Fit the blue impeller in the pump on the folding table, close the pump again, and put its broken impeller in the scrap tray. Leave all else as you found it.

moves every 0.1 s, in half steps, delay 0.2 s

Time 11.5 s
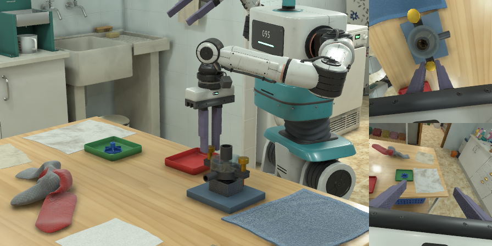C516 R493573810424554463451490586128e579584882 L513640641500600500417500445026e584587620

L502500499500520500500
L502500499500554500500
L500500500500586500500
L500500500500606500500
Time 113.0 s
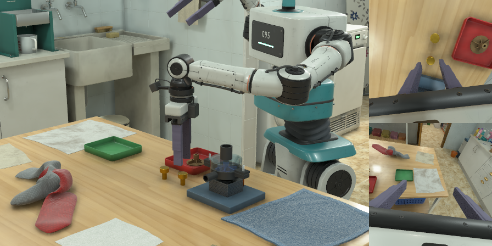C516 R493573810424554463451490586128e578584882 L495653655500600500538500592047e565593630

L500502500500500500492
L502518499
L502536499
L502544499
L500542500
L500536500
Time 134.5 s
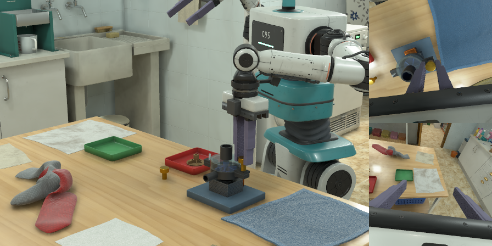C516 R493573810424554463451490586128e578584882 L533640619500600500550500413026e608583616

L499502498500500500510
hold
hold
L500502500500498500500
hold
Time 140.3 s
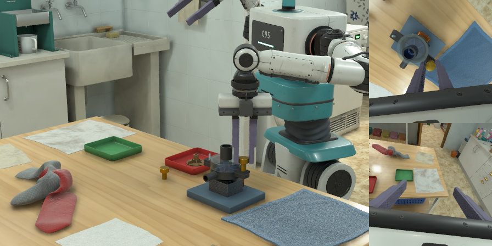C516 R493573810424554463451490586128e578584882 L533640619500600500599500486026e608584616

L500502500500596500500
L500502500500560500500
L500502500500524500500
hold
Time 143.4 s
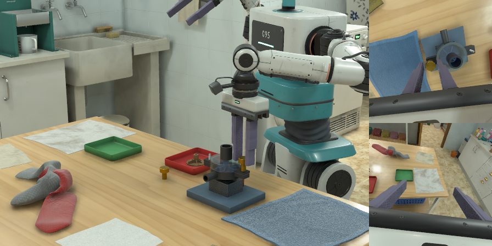C516 R493573810424554463451490586128e578584882 L533640619500600500435500576036e608583616

L500500500500382500500
L500500500500382500500
L500500500500382500500
L500500500500390500500
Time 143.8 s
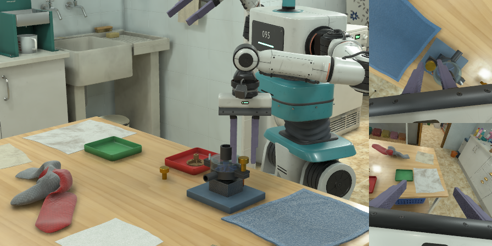C516 R493573810424554463451490586128e578584882 L533640619500600500401500486036e608583616

L500500500500404500484
L500500500500440500500
L500500500500478500500
hold
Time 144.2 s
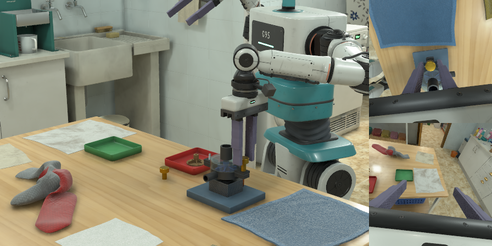C516 R493573810424554463451490586128e578584882 L533640619500600500434500425036e608584616

hold
hold
L500500500500502500500
L500500500500530500492e502494499
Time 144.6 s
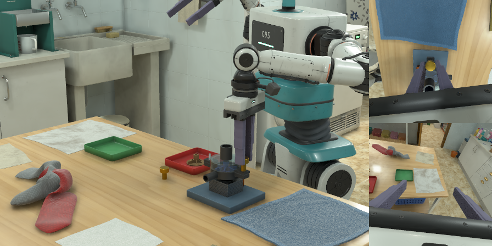C516 R493573810424554463451490586128e578584882 L533640619500600500441500419027e608584616

L500500500500568500500
L500500500500596500500
L500500500500612500500
L500500500500618500500
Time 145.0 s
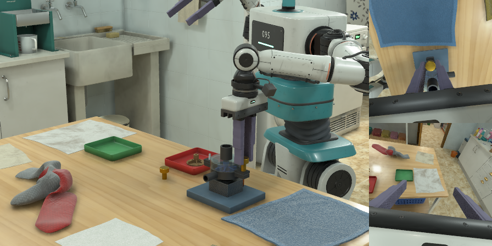C516 R493573810424554463451490586128e578584882 L533640619500600500423500436026e608583616

L500500500500618500500
L500500500500618500500e499492498
L500500500500620500500
L500500500500620500500
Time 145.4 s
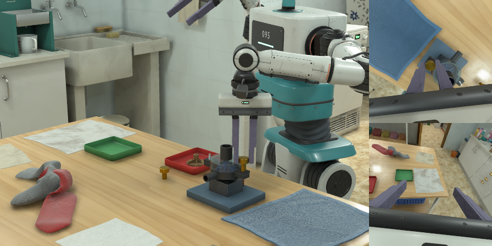C516 R493573810424554463451490586128e578584882 L533640619500600500401500516026e608584616

L500500500500620500500
L500500500500618500500
L500500500500618500500
L500500500500620500500
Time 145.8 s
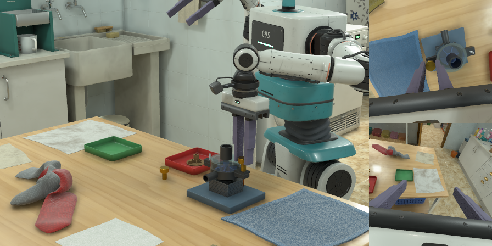C516 R493573810424554463451490586128e578584882 L533640619500600500451500587026e608583616

L500500500500620500500
L500500500500618500500
L500500500500618500500e502496499
L500500500500620500500
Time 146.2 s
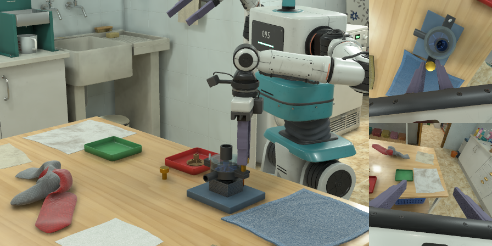C516 R493573810424554463451490586128e578584882 L533640619500600500547500588026e608584616

L500500500500620500500
L500500500500610500500
L500500500500600500500
L500502500500598500500
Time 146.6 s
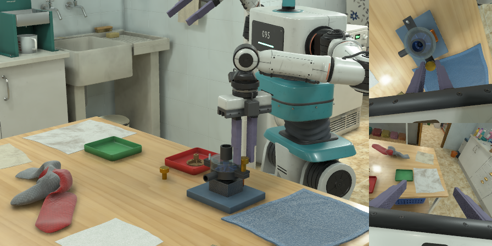C516 R493573810424554463451490586128e578584882 L533640619500600500598500519026e608583616

L500502500500600500500
L500502500500594500500e499492498
L500500500500584500500
L500500500500570500500
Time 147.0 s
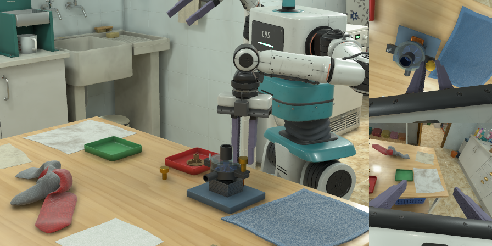C516 R493573810424554463451490586128e578584882 L533640619500600500586500449026e608583616

L500500500500558500500
L500500500499538498500
hold
L500502500500506500500
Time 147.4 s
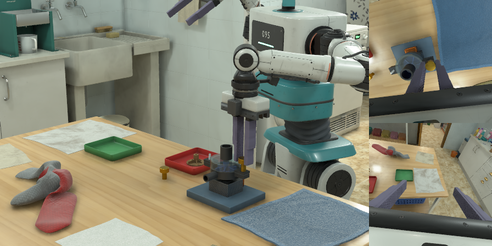C516 R493573810424554463451490586128e578584882 L533640619500600500553500415027e608583616

hold
hold
L500502500500502500513
hold
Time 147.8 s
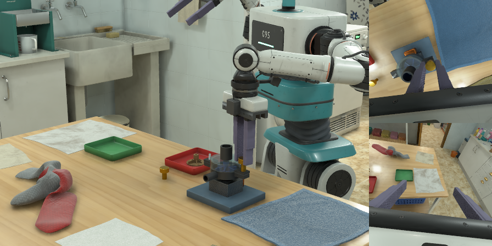C516 R493573810424554463451490586128e578584882 L533640619500600500550500413026e608583616

hold
L500500500
hold
hold
L500478500
